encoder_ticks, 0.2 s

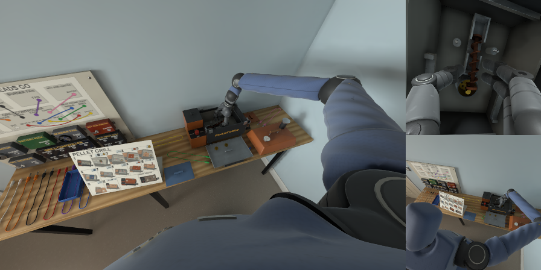R joints 74 51 -92 90 -64 -6 114, 813 -332 79, 11 19 -97, 97 21 15, 34, tips 0 -29 177, 15 27 178, -15 27 178. Torso joints 873. Base. Head -14 52. Camera 130 -27 851, 60 -15 -79, -25 -97 0
2892,2625,1002,3077,1324,1984,3345,34,0,-29,177,15,27,178,-15,27,178,873,0,0,2048,1885,2635

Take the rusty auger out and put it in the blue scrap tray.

2925,2563,970,3056,1217,1910,3461,34,0,-30,177,15,27,178,-15,28,178,873,0,0,2048,1884,2635
